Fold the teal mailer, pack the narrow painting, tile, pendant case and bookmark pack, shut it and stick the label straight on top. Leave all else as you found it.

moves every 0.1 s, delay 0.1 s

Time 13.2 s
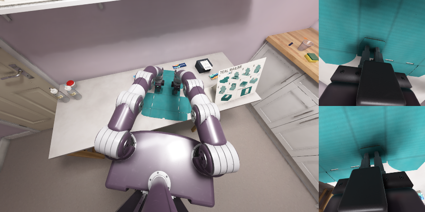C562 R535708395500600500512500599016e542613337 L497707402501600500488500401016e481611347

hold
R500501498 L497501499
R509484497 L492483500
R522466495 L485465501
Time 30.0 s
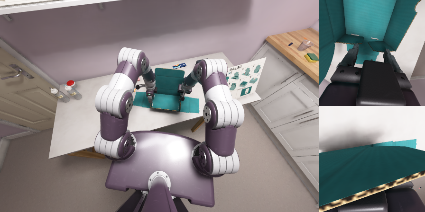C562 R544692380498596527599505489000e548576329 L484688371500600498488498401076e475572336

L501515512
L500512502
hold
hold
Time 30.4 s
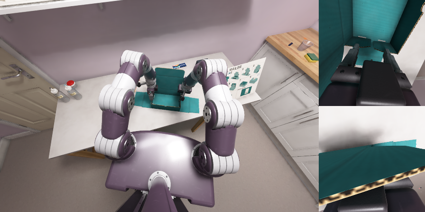C562 R544691381498596527599505489000e548576329 L485690377500600499488499401074e476576339

R500503500499500499520 L500510499501500500490
R500502500 L500510500
R500499500500500500500
R503493500
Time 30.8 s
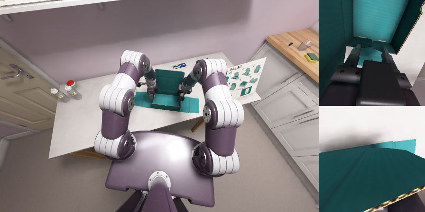C562 R544691380498596527599505489020e548576329 L485691377500600500488500401064e476577339

R517486495
R532484489499498499500
R538489486497486499500
R538496485495474499500
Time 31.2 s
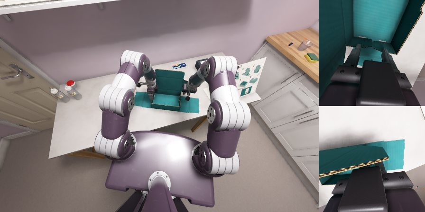C562 R554686377498596526600504493020e553571326 L485691377500600500488500401064e476577339

R539502484494465498500
R541507482493459496500
R542509482494456495500
R542511481494456494500
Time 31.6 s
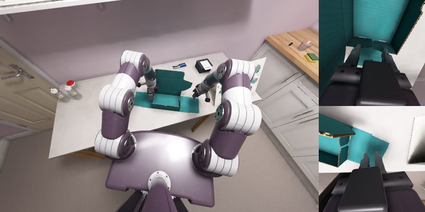C562 R571687370489598514588503548020e566572323 L485691377500600500488500401064e475577339

R539516482495456492500
R537522485496456492500
R526531490498456491500
R512539496499457491500
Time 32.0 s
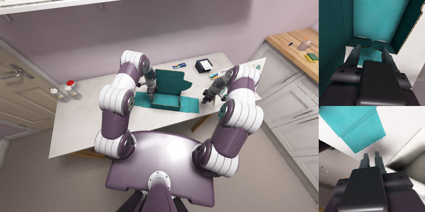C562 R588695363493600502538501592020e577580324 L485691377500600500488500401064e475577339

R503534499499471494500
R500522500500489497500
R500512501
R499507501
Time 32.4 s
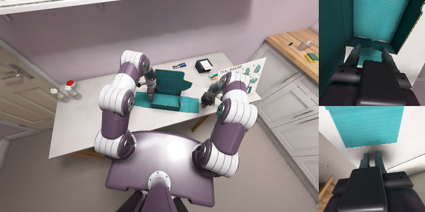C562 R590708362499600499504501600020e577591327 L485691377500600500488500401064e475576339

R499505500
R499504500
R499503500
hold
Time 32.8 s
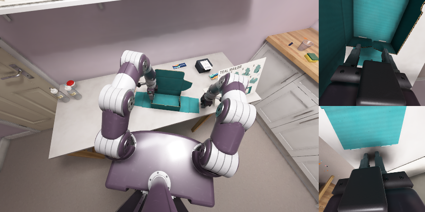C562 R590711362500600500505500600020e577594328 L485691377500600500488500401064e475577339

hold
R500502501
R500504501
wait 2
R493503500
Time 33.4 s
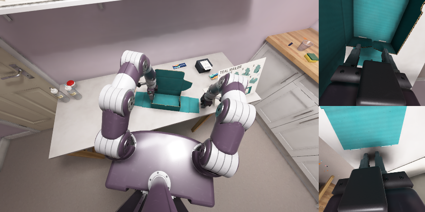C562 R590711363500600500505500600020e578594328 L485691377500600500488500401064e476577339

R488501500
R487501500
R491501501501501500500
R494501501504501500500
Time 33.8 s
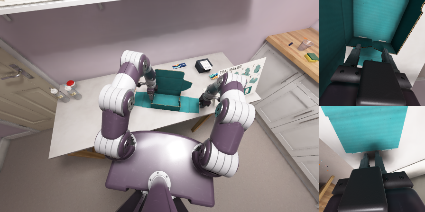C562 R587711362500600500504500600020e575593328 L484691377500600500488500401064e475577339

R497500501508500499500e498496492 Le501506503
R496500501510500499500
R496500501510501499500
R496500501506504500500
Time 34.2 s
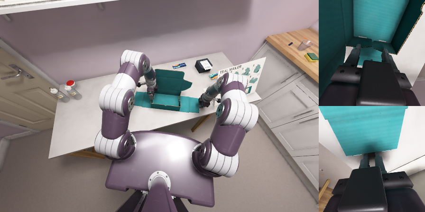C562 R586710363502599510505490599020e574591326 L484691377500600500488500401064e475576339

R495500501502507503500
R496500500500507510500
R496498500501506516500
R496494501502503517500
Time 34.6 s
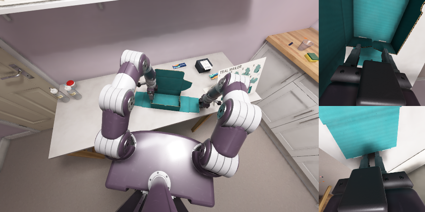C562 R586709362497599515514485598020e576590323 L484691377500600500488500401063e475576339

R495491501502501515500
R494488501501500512500
R492486501499499510500
R488487501498499509500
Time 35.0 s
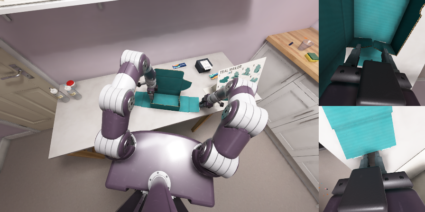C562 R584706362475595518521487597020e581592319 L484691377500600501488501401063e475576339

R485489501496501510500
R479491499494502512500
R474492496493504513500
R473492494490509510500
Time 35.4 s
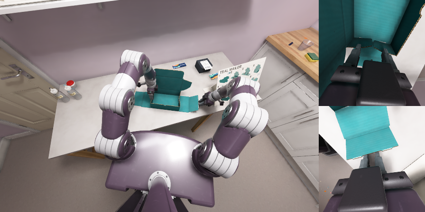C562 R578701363461591512523496597020e583591320 L485691377500600501488501401063e475576339

R474489495487515504500
R474485495484525495500
R475480494483534487500
R476479494485536484500
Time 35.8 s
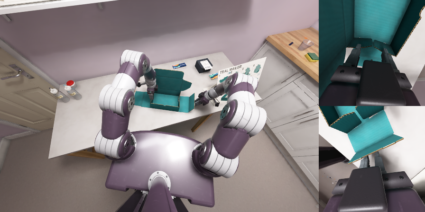C562 R567696360459591506546515588020e577585321 L484691377500600501488501401063e475576339

R477480495487535483500
R476483498490535484500
R474486501493536485500
R473488504495535486500
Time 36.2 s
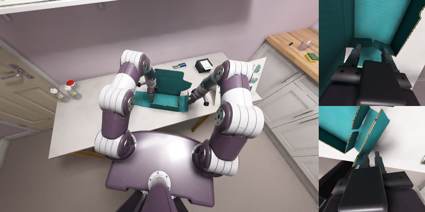C562 R558687358486599503588511547020e561570321 L485691377500600501488501401063e475576339

R482492505497523491500
R493497503499509497500
hold
hold
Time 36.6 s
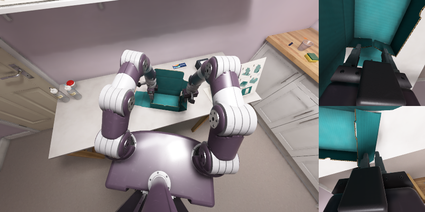C562 R551684359500600500599500514020e552567321 L485691377500600501488501401063e476576339

R489498502500515500540
R479497503500529501540
R477500503501521501539
R479505504501507500500
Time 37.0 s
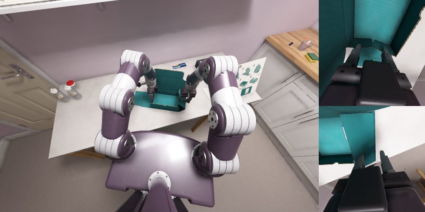C562 R547683359500600499600500492060e549567321 L485691377500600501488501401063e475576339

R483512503500501500500
R487517502499500500500
R492521499496500501500
R496523496492500502500
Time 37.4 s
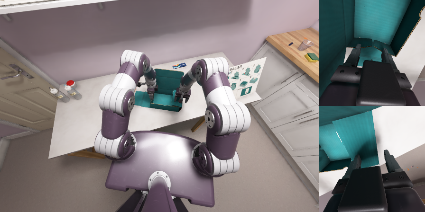C562 R539688360500600499599500485070e544572324 L485691377500600501488501401063e476576339

R499526491487500502500
R499526488484499502500
R499526486482499502500
R500526484481499502500
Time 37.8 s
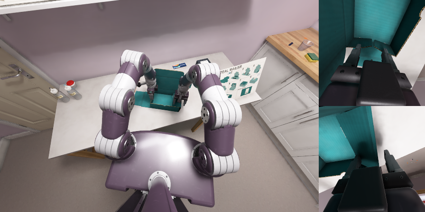C562 R538697359497598483599501485070e544583330 L485691377500600500488500401063e476576339

R502522488486500501500
R502513494492500501500 L499507496
R501509496 L499506496
R500505498499500500500
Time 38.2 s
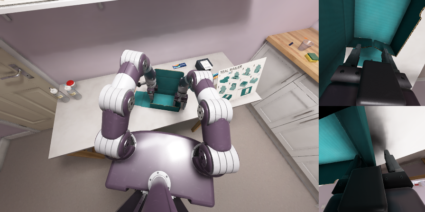C562 R538706354494592462599500485070e546597334 L485691377500600501488501401063e476576338

hold
hold
hold
R503502496498500500460
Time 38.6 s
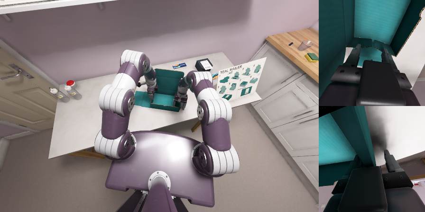C562 R538707354494593463599500485070e546597334 L485691377500600501488501401063e476576338

R506501495498500500460
R505501495498501500460
R503502496498501501468
hold
